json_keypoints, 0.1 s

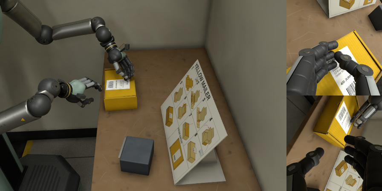R 473 20 155, 48 62 -62, 37 50 78, 40, tips 0 -30 145, 23 28 147, 0 28 146, -23 28 146. L 603 210 106, 52 -56 -64, -52 -81 29, 0, tips 0 9 145, 23 -2 146, 0 -6 148, -23 0 145. Base. Camera 742 -887 942, -4 75 -66, 100 4 -2
{"right": {"points": [415.3, -54.5, 229.9, 461.7, 4.9, 131.8, 483.8, 34.9, 178.8], "thumb": [0.0, -29.7, 144.7], "index": [23.0, 27.8, 146.5], "middle": [0.0, 28.0, 146.5], "ring": [-23.0, 27.6, 146.2]}, "left": {"points": [540.9, 277.6, 183.4, 598.1, 202.0, 109.2, 608.4, 218.1, 103.4], "thumb": [0.0, 8.5, 144.6], "index": [23.0, -2.1, 146.0], "middle": [0.0, -5.8, 147.6], "ring": [-23.0, 0.3, 144.7]}, "base": [0.0, 0.0, 0.000]}

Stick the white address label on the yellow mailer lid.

{"right": {"points": [415.6, -54.1, 229.8, 462.0, 5.1, 131.6, 484.2, 35.2, 178.6], "thumb": [0.0, -29.9, 144.6], "index": [23.0, 27.9, 146.5], "middle": [0.0, 28.1, 146.4], "ring": [-23.0, 27.7, 146.1]}, "left": {"points": [520.0, 274.5, 192.1, 577.3, 198.9, 117.9, 587.6, 215.1, 112.1], "thumb": [0.0, 6.0, 143.4], "index": [23.0, -1.3, 145.3], "middle": [0.0, -2.8, 145.8], "ring": [-23.0, -1.6, 145.2]}, "base": [0.1, 0.1, 0.000]}
